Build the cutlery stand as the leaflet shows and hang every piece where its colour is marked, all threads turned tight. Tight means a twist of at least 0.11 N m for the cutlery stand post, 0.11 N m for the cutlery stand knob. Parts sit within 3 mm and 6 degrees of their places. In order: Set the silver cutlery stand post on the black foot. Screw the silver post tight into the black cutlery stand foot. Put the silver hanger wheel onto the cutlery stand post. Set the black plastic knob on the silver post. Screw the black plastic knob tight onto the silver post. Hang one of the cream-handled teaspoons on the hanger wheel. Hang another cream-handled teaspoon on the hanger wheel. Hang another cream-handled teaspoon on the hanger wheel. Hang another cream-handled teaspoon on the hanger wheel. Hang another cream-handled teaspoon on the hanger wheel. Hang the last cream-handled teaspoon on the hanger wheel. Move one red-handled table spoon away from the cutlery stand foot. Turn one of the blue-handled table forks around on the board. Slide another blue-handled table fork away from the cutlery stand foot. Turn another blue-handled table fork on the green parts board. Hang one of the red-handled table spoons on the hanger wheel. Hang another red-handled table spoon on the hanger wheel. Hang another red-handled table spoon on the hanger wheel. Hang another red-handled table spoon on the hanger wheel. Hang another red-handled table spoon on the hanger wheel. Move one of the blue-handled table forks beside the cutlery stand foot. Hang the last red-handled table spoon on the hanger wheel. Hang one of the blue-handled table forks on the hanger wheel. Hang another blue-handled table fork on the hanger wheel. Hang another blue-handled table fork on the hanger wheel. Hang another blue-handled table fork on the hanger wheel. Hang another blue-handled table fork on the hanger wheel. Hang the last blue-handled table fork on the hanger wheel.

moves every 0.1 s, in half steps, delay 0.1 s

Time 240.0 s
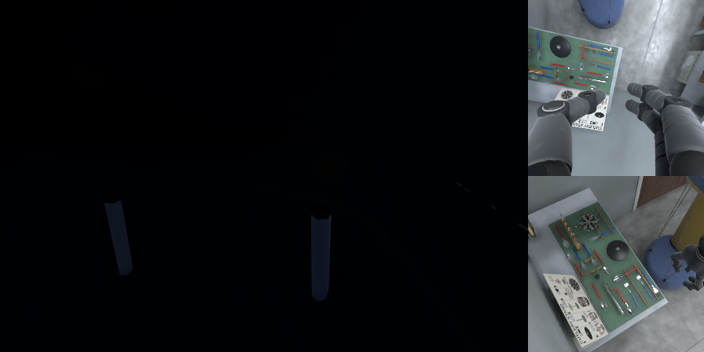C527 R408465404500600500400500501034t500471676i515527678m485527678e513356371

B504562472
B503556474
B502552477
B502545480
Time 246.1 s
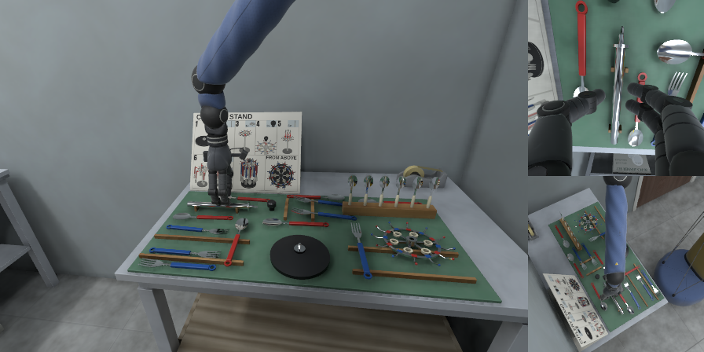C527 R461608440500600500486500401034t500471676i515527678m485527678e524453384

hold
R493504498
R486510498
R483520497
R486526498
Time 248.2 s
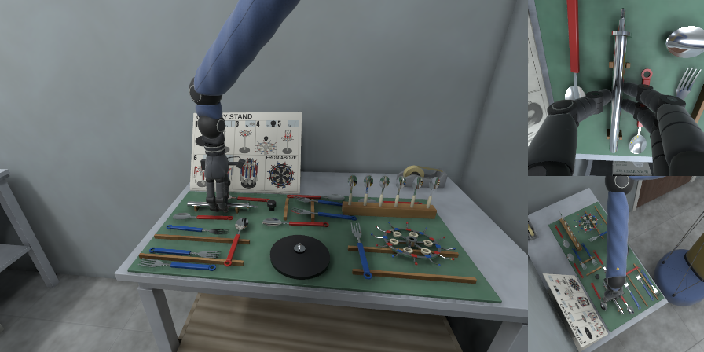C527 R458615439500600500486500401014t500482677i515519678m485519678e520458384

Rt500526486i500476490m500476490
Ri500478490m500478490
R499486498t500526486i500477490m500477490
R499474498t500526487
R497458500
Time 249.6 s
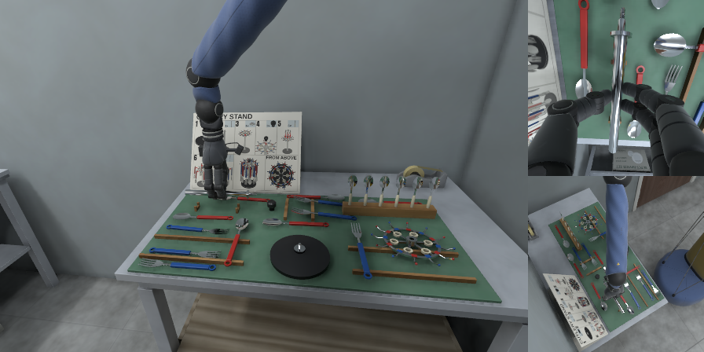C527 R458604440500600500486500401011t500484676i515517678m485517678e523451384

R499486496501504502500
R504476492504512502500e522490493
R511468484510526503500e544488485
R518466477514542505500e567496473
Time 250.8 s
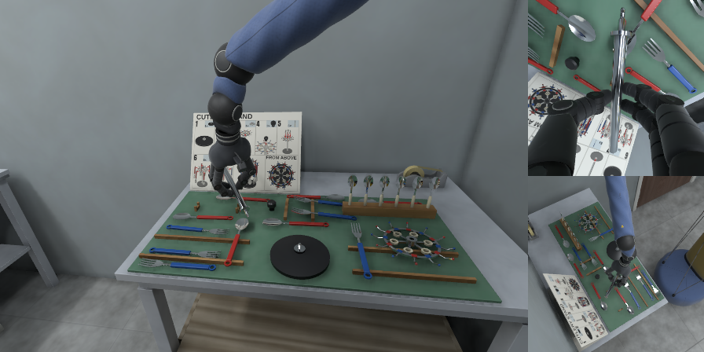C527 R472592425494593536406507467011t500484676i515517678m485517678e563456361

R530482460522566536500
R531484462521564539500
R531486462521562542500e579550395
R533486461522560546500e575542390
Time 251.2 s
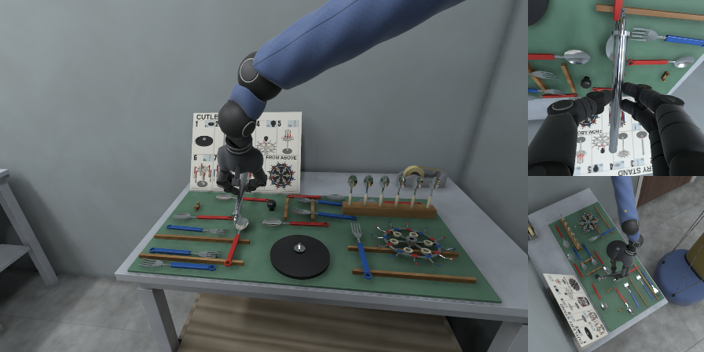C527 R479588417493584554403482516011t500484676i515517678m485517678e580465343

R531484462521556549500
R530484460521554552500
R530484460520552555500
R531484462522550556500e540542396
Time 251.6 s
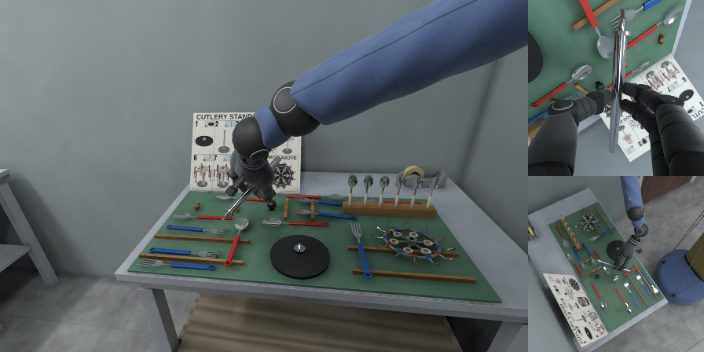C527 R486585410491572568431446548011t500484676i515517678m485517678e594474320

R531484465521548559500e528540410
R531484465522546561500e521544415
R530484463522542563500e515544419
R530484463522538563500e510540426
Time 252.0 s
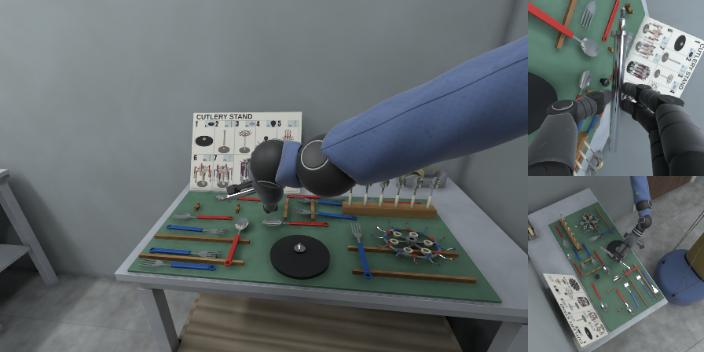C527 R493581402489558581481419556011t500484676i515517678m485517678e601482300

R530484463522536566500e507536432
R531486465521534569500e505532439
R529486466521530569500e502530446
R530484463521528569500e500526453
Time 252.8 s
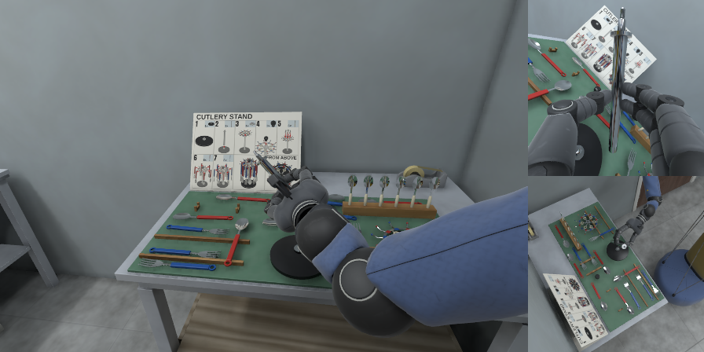C527 R508574387487522597582448523011t500484676i515517678m485517678e603493276

R526492468517510570500e493526473
R521498472515506561500
R516512478513504545500e486536478
R509522486510504530500e484540475
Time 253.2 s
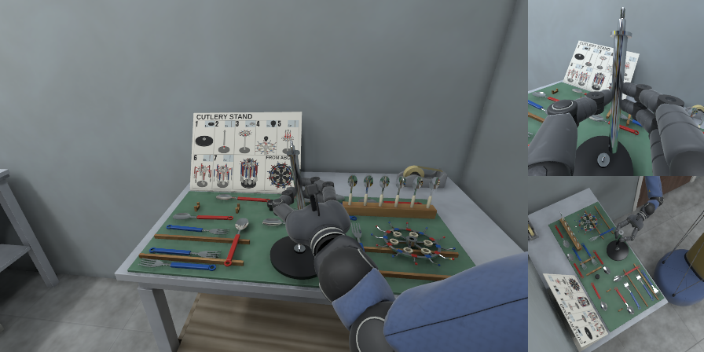C527 R514573381487504599599491514011t500484676i515517678m485517678e602498270

R501524492504502515500e485530484
R498518497
R497508500
hold
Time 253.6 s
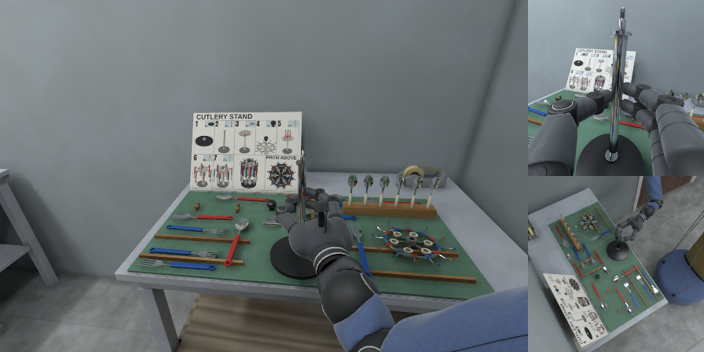C527 R515578380487500599599501513011t500484676i515517678m485517678e599504267

hold
R496500501502500499500
R492502503
hold
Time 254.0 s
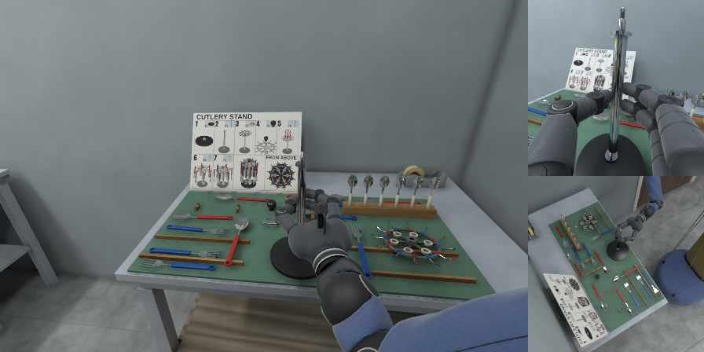C527 R515579380487500599599500513011t500484676i515517678m485517678e599505267

hold
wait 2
R497498500
R497502500
R496506498e498508487
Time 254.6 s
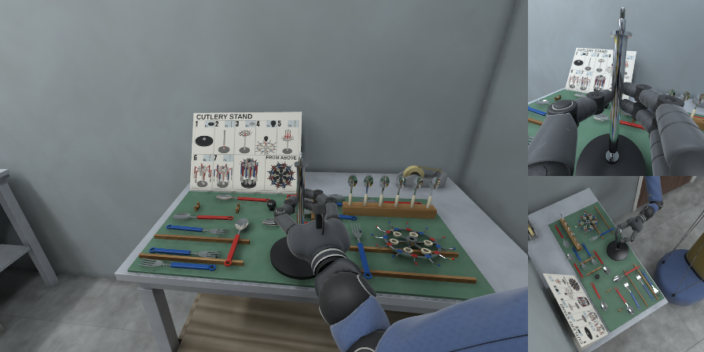C527 R515579380487500599599500513011t500484676i515517678m485517678e598506268

R498508497e497510480
R499508496e497510482
R499508498
R497508500
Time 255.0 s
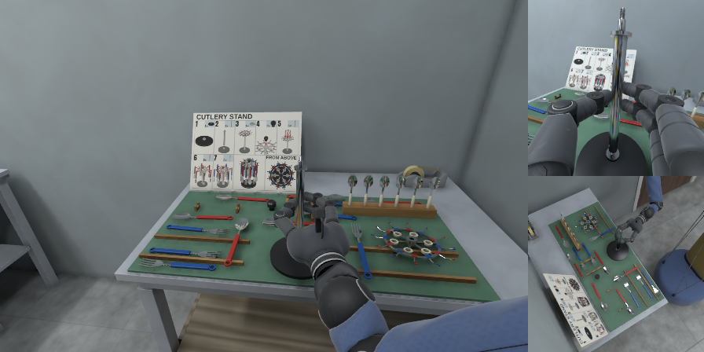C527 R514581380487500599599500513011t500484676i515517678m485517678e597508265

R497508500
R499508498
R498496497
hold
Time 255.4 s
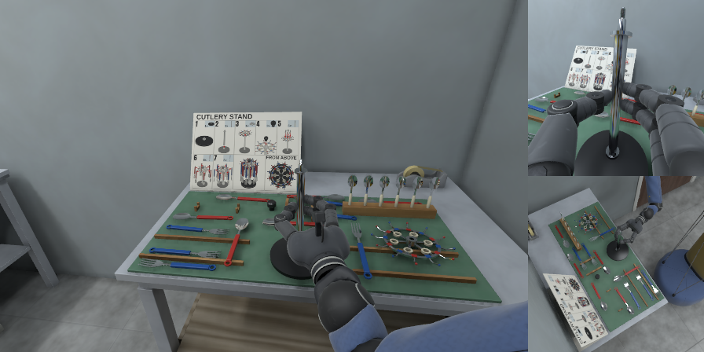C527 R515583380487499599599500513011t500484676i515517678m485517678e596509265

hold
hold
R496496498
hold
hold
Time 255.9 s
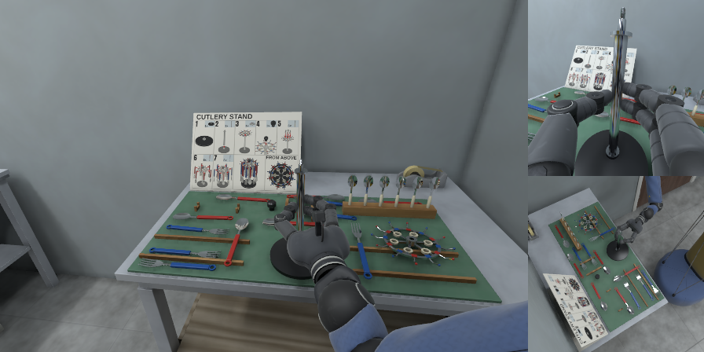C527 R515583380487500599599500513011t500484676i515517678m485517678e597509265

hold
Rt500520491i500483493m500483493
Rt500507497i500494498m500494498
Rt500499500i500501500m500501500
Rt500498500i500502500m500502500
Rt500497500i500503500m500503500
Rt500496500i500503500m500503500
Rt500490500i500509500m500509500
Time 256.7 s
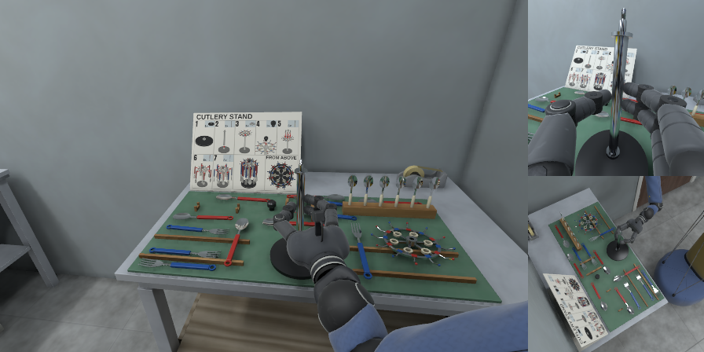C527 R514583380487500599599500513018t500481676i515521678m485521678e597509265

Ri500508500m500508500
Rt500493501i500505500m500505500
Rm500502500
hold
Rt500499500
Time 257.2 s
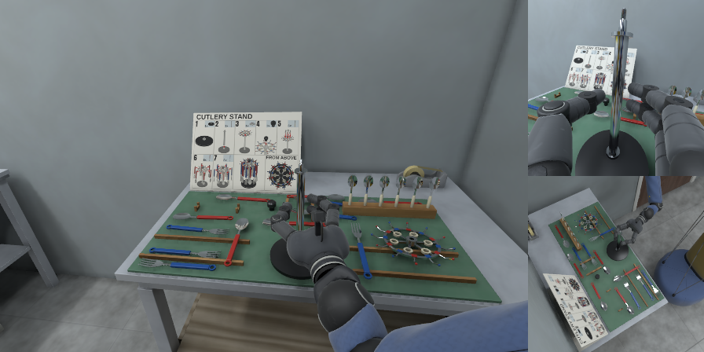C527 R514583380487500599599500513036t500470677i515528678m485529678e597509265

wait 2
R499492486
R501486474500500497500
R504480465500500487500
R507474462502500476500
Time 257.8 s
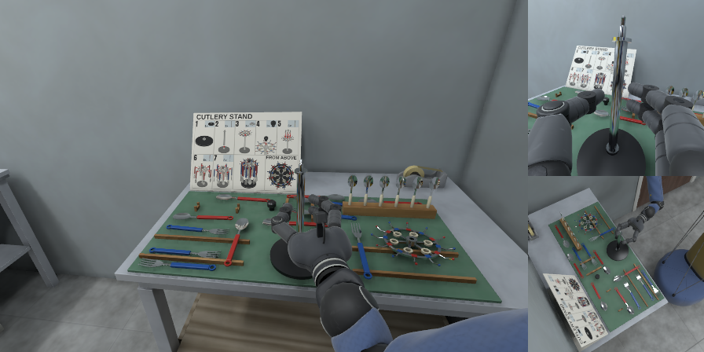C527 R515581377487500599599498513036t500470677i515528678m485529678e598508263

R511466467503500458500
R513462478505498439500e524456489
R512460489504496428500e525450494
R514460495503496423500e526448491
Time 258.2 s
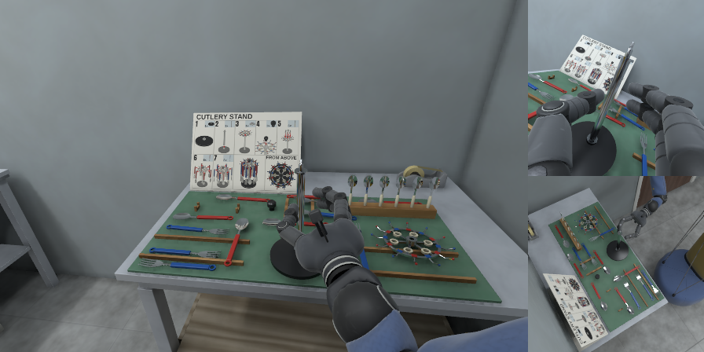C527 R518575371487503599592462513036t500470677i515528678m485529678e602501260

R514462495502494422500e526444488
R513460498501492420500e525442487
R514460499499492421500e525438484
R514462502497490422500e524436482
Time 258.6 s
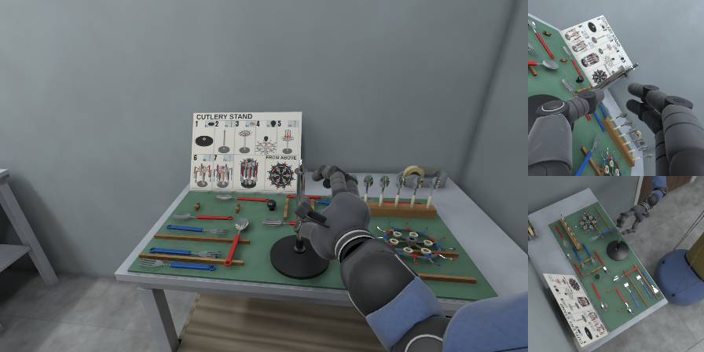C527 R521567371487510599554418515036t500470677i515528678m485529678e607489257

R514462505494486422500e524428482
R516462508493484423500
R516462511493482423500
R514462512491480424500
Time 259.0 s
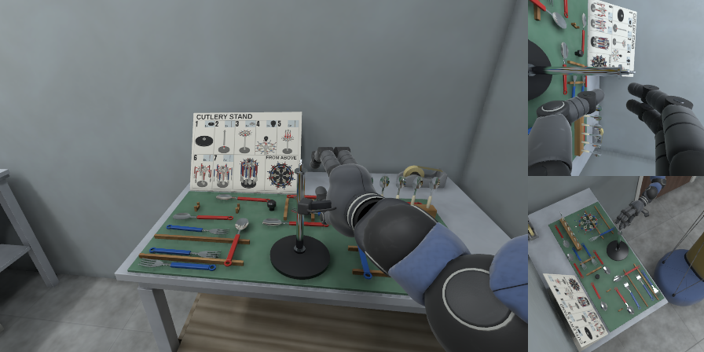C527 R525560372487522597498402522036t500470677i515528678m485529678e612476254

R512464513490478426500
R510462517487474425500
R507464520485472429500
R505464521483470430500
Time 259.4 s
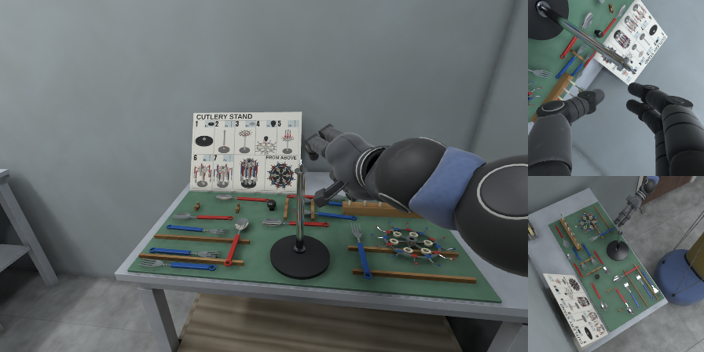C527 R528553376488537592442422524036t500470677i515528678m485529678e615462249

R504466522482466431500
R501468524480462433500
R496470525480462440500
R493472525480462445500
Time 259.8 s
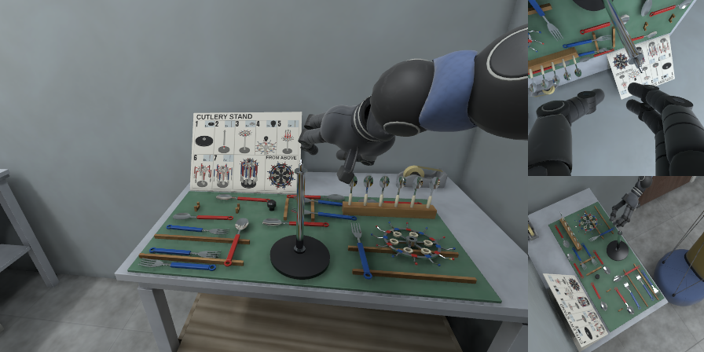C527 R528547381489554583407464511036t500470677i515528678m485529678e616452246

R491476522479462448500
R487478522480460453500
R484480522478460457500e496502565
R478482521475456456500
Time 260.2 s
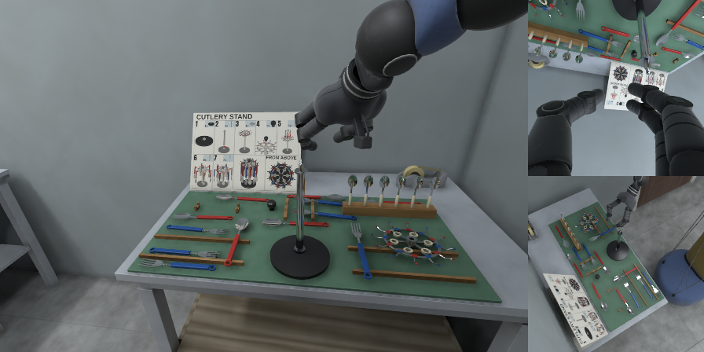C527 R527543386490568572401501485036t500470677i515528678m485529678e617450252

R474482519471452454500
R470484517469448455500
R464488512468444457500
R464494505465440459500e471498639
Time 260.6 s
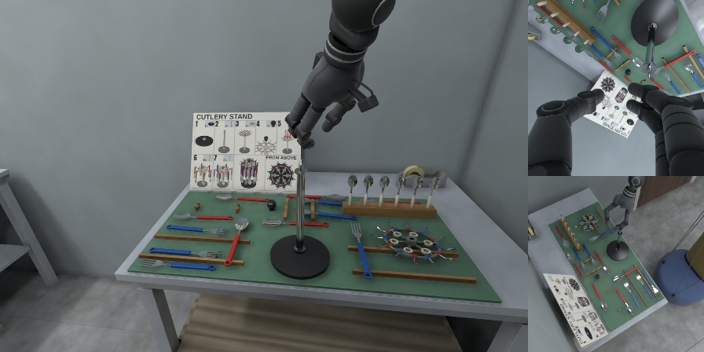C527 R522540389491583554419525448036t500470677i515528678m485529678e615452272

R462500496463440463500e467494634
R466504491462438469500e462494623
R471508484461438474500e461492609
R476514481460438480500e461482599
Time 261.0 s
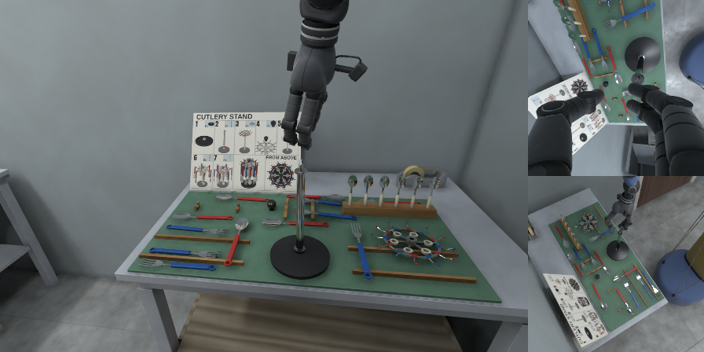C527 R517541387495596529459524412036t500470677i515528678m485529678e609451299

R479520481464444485500e461462591
R484530485470456490500e464458576
R488536487477468492500e470470560
R493534490486482495500e480484537
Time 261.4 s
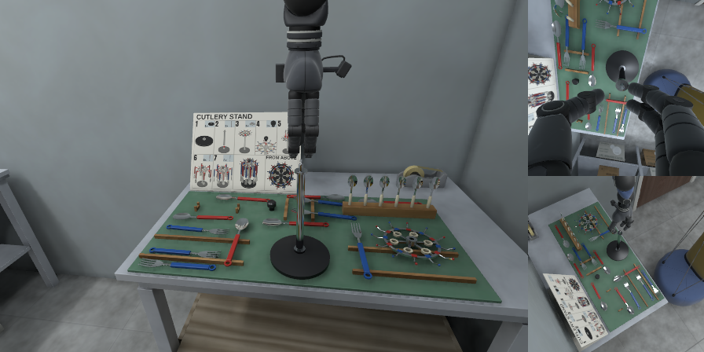C527 R514547384499600504497504400036t500470677i515528678m485529678e601444318

R495526494e490488517
R496514495
hold
R496498498500500500500
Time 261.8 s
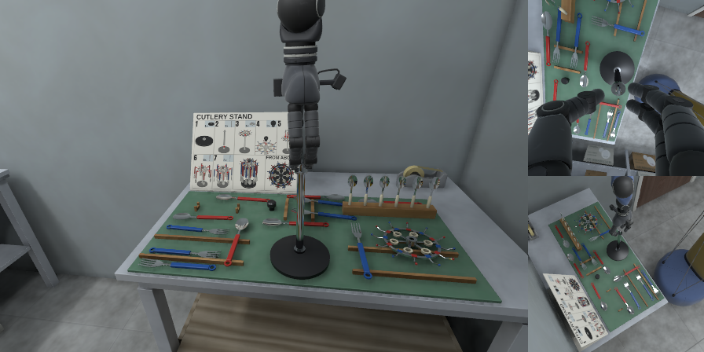C527 R514552383500600500502500400036t500470677i515528678m485529678e598441323

hold
R497498500
R499502498
R502508499t500503500i500497500m500497500e504492495
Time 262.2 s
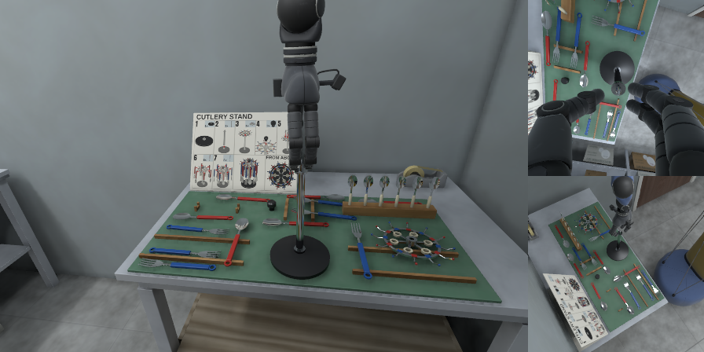C527 R514552383500600500503500400036t500470677i515528678m485529678e598441323

R503516498t500503499i500498499m500498499e500484500
R502520496t500502500i500498500m500498500e498478504
R499520498t500503499i500498499m500498499e498486504
R499514498t500501500i500499500m500499500e501488502
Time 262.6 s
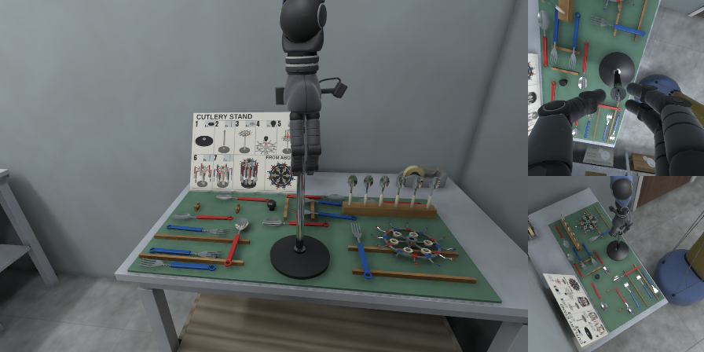C527 R515556383500600500503500400031t500472676i515526678m485527678e597438324

R498506497t500502500i500498500m500498500e502492499
Rt500506498i500495499m500495499
Rt500501500i500500501m500500501
Rt500504499i500497499m500497499
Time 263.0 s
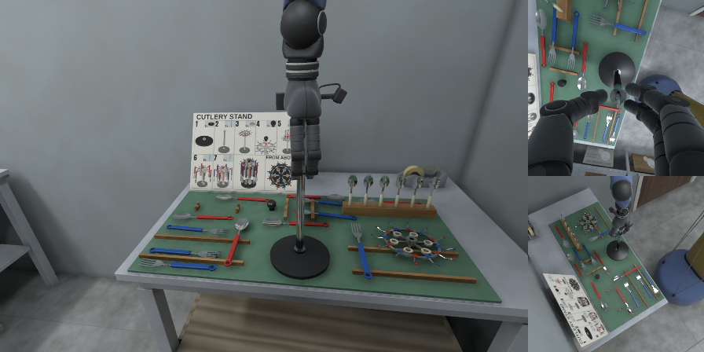C527 R515558383500600500503500400024t500476675i515523677m485523677e597436325

Rt500502502i500497501m500497501
Rm500496500
Rt500503501i500497501m500496501
Rt500501500i500499500m500499500
Rt500505497i500496498m500496498
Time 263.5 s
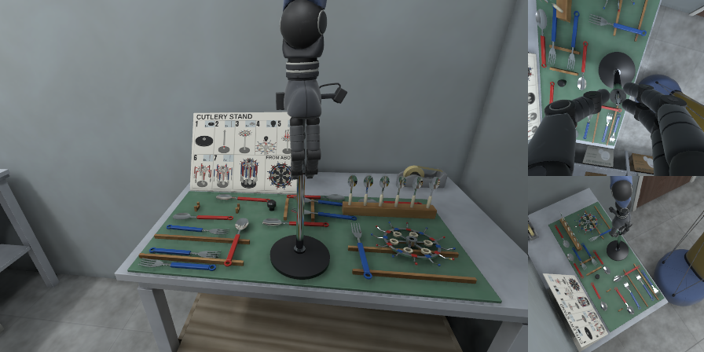C527 R515558383500600500503500400018t500480676i515520678m485520678e597436325

Rt500509496i500493497m500493497
Rt500511496i500492497m500491497
hold
Ri500492497
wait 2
R497498500500526500500
R499498498500554500500
R499498498500574500500
R499498498500590500500e504506495
